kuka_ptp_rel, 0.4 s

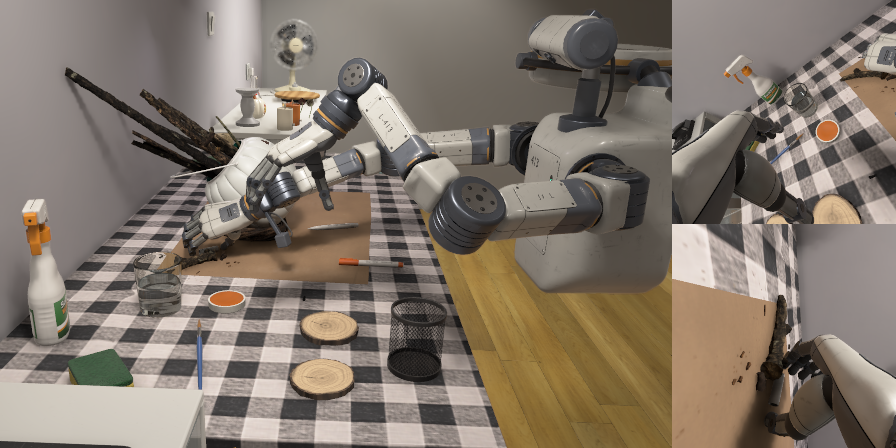R joints 84 14 -107 37 -132 35 -163, 724 -198 15, 37 -55 -75, 88 46 9, 57, tips 12 11 124, 21 83 125, 4 83 125, -12 83 122, -28 86 109. L joints 87 24 -53 86 52 -102 46, 544 93 211, 0 0 -100, -100 0 0, 96, tips 15 12 123, 21 -106 124, 4 -106 125, -13 -107 122, -28 -104 102. Torso joints 406. Camera 539 1021 507, -7 -94 -33, -100 6 3

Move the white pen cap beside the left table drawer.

R: PTP_REL {A1 -0.59, A2 -0.49, A3 -0.09, A4 -0.97, A5 -0.07, A6 -0.56, A7 0.04}
R: GRIP(56.9)
R: SET_thumb({thumb_x 3.6, thumb_y -0.3, thumb_z 0.7})
L: PTP_REL {A1 0.05, A2 -0.09, A3 -0.04, A4 -0.21, A5 -0.02, A6 0.05, A7 -0.08}
